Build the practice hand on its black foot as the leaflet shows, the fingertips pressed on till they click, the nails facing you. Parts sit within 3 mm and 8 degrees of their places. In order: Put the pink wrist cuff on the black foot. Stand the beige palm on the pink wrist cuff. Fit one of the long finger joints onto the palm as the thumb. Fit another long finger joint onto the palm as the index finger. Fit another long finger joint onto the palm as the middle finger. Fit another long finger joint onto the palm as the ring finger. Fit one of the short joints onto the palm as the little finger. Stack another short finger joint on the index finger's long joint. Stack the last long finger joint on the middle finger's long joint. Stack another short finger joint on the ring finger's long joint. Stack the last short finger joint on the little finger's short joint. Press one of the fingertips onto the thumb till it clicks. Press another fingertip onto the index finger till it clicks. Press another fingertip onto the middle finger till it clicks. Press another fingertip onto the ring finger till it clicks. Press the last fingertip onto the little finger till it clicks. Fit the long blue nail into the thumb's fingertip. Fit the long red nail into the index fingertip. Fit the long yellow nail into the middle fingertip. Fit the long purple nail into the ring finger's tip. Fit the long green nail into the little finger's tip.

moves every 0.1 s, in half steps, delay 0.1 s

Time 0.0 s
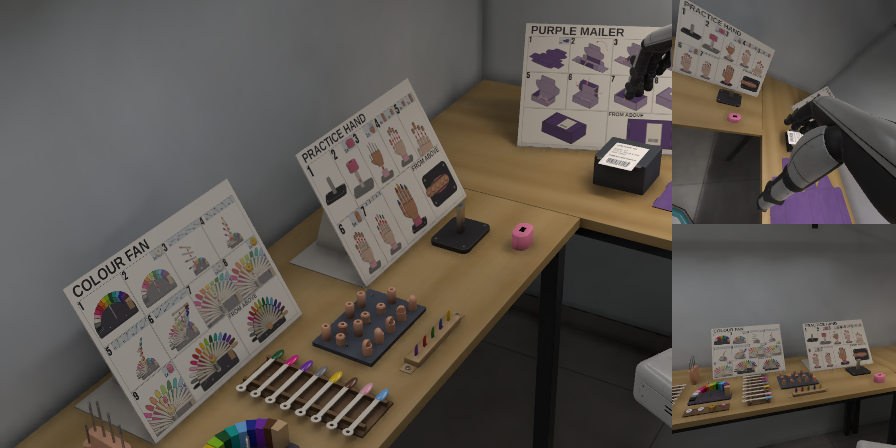C531 R641715696500600500451500587136t521485675i530648677m506649678r482650673l460647646e661643567

hold
R491504503500498500500t500506501i500494501m500494500r500494500l500496502
R476514511500496500500t500511501i500489501m500488500r500488500l500492504
R459524518500494500500t500511501i500488501m500488500r500488500
R444532522500492500500t500512500i500489500m500488500r500488500
R440536523502492500500t500512500i500489500m500488500r500488500l501497502
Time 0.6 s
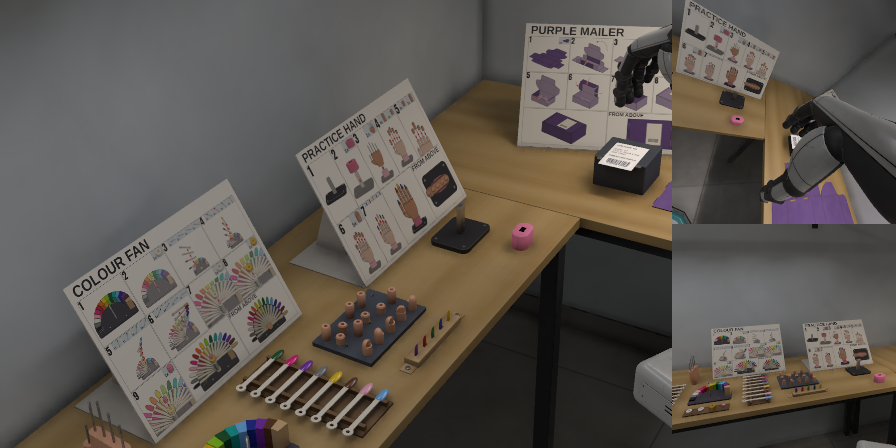C531 R635719699501600499448501585120t521496677i530636678m506637678r482638673l460640650e662642571

R440538525502490500500t500512500i500489500m500488500r500488500l501496502
R440540525502488502500t500513500i500489500m500488500r500488500
R440542523502488502500t500512500i500489500m500488500r500488500l500494503
R440546523502488502500t500511500i500489500m500488500r500488500l500493503
R442544524502488502500t500510500i500489500m500488500r500488500l500491503
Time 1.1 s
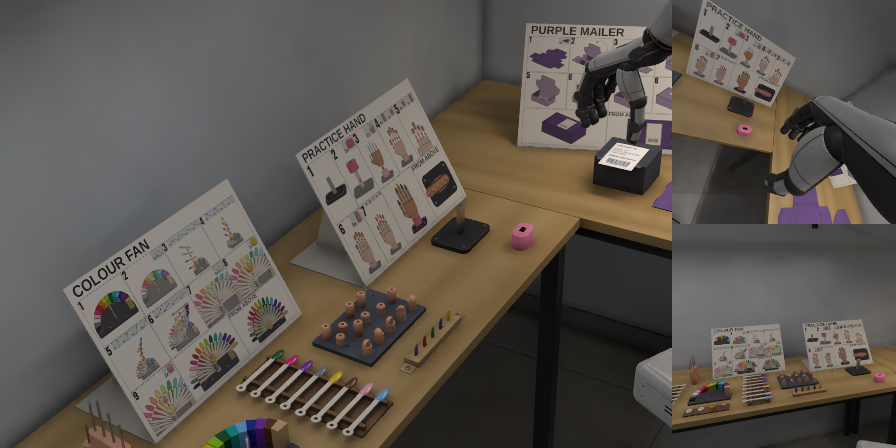C531 R618730706501600499439502579082t521515677i530618678m506618678r482618673l461634653e661642584

R444546522502488502500t500509500i500495500m500495500r500495500l500489502
R446548520502488502500t500502500i500495500m500495500r500495500l500488501
R446552522502486502500t500502500i500496500r500498500l500489500
R448552523502486502500t500498500i500499500m500499500l500491499
R450554521502486502500t500504500i500498500m500499500
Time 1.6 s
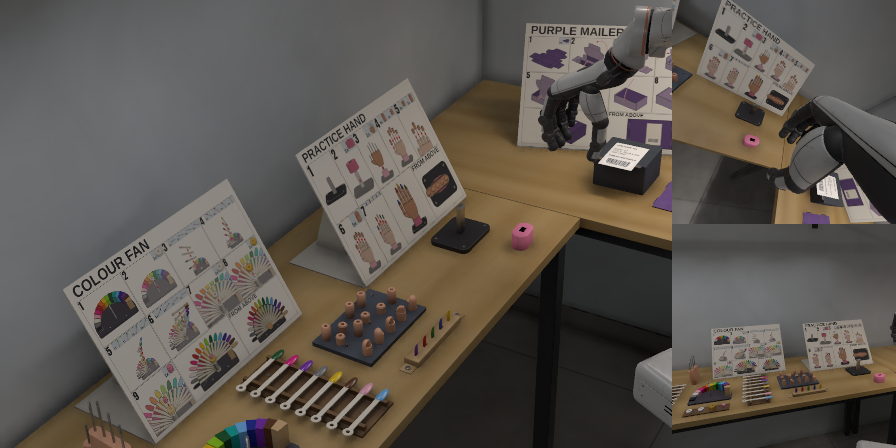C531 R603744712502600498430502571063t521523677i530608678m506608678r482608673l461615655e656643599

R453554517504488503500t500501500l500500499
R455558517504488503500t500502500i500497500l500499500
R459558516502488502500i500499500
R461562514501488504500t500501500
R463564515501488504500i500501500
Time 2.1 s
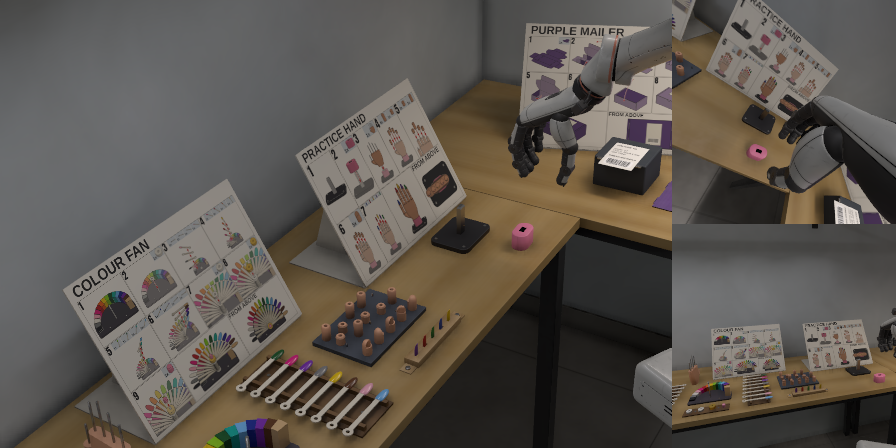C531 R590760718502600499421502562060t522525677i530606678m506607678r482608673l461611655e650648614

R470570514502490502500
R474570510502490502500
R481570505502490502500
R489568504502492502500
R495558503502494502500
